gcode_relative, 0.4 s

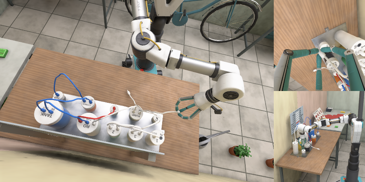R 662 -21 198, 4 -28 -96, 30 -91 28, 8, tips 0 -8 197, 11 5 198, -11 5 198. Base. Camera 808 -358 909, -36 17 -92, 13 98 13

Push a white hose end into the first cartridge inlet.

G91 G1 X60.3 Y-51.6 Z14.7 A-11.7 B-3.2 C6.6 S4.5
M100 (middle) 0.5 1.0 0.0
